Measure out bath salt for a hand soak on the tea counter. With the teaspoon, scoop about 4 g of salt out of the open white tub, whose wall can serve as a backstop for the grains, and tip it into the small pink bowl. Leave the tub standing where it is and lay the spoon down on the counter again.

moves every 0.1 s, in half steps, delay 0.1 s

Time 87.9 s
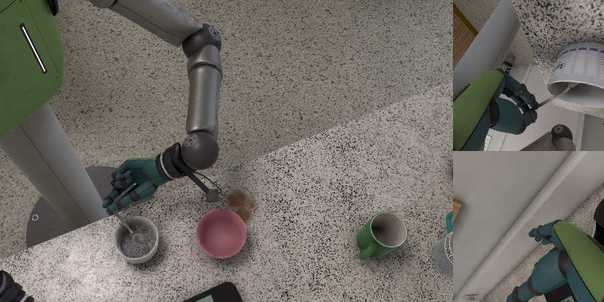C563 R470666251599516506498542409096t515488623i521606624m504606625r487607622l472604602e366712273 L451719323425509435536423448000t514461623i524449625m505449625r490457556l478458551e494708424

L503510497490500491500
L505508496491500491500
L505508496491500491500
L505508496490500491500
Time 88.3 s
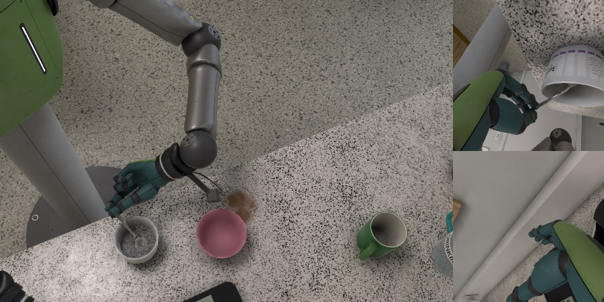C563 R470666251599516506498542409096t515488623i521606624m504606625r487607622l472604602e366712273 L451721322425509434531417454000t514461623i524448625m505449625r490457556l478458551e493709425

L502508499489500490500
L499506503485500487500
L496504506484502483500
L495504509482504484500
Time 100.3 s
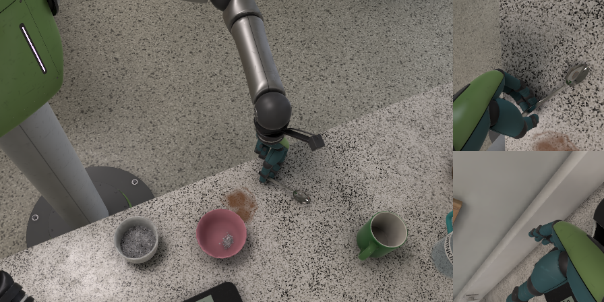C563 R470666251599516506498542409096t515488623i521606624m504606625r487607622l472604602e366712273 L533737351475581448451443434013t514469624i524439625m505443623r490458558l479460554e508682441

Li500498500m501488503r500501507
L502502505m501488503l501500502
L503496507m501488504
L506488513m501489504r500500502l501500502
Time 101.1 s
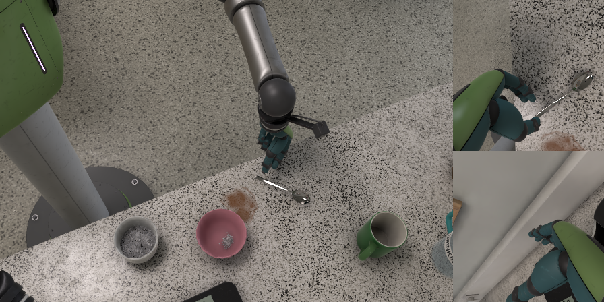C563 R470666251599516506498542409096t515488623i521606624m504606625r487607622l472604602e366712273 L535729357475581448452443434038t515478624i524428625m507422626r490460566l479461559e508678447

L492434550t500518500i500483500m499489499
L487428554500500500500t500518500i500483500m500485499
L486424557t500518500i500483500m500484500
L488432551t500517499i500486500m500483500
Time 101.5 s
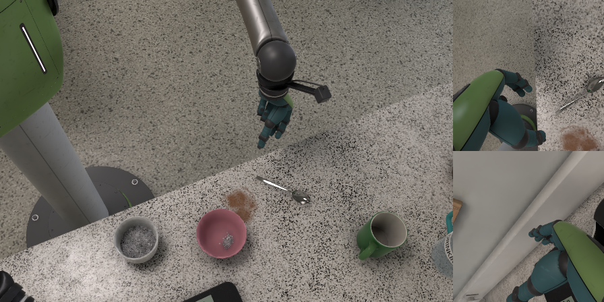C563 R470666251599516506498542409096t515488623i521606624m504606625r487607622l472604602e366712273 L532713369476582448452443434080t515500624i524405626m506405625r490460566l478461560e506668458

L488444542t500512498i500491499
L492460530t500506499i500494499
L496474519
L500490509
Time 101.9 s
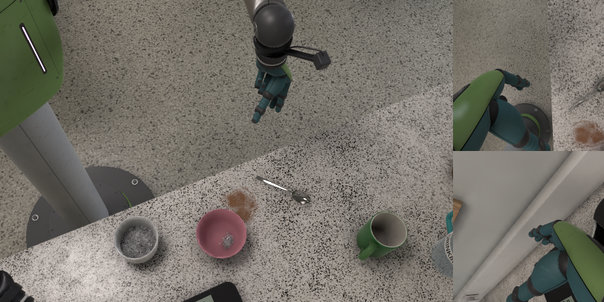C563 R470666251599516506498542409096t515488623i521606624m504606625r487607622l472604602e366712273 L530704376475582448452443434096t515512623i524397625m506394625r490460566l478461560e504662465

hold
L500500500
hold
hold
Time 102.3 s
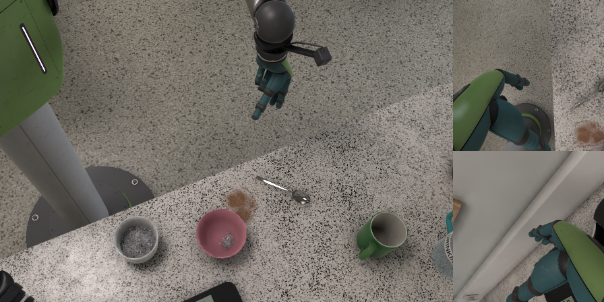C563 R470666251599516506498542409096t515488623i521606624m504606625r487607622l472604602e366712273 L530703376475581448452443434096t515512623i524396625m506394625r490460566l478461560e504662465

hold
hold
hold
hold
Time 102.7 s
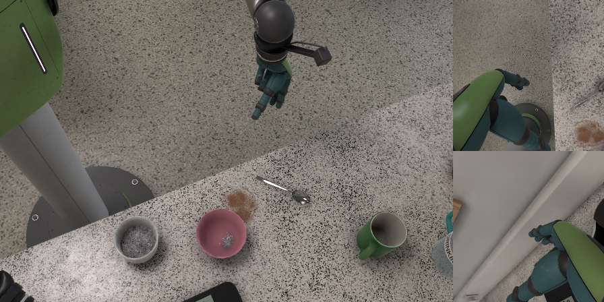C563 R470666251599516506498542409096t515488623i521606624m504606625r487607622l472604602e366712273 L530703376475581448452443434096t515512623i524396625m506394625r490460566l478461560e504662465

done
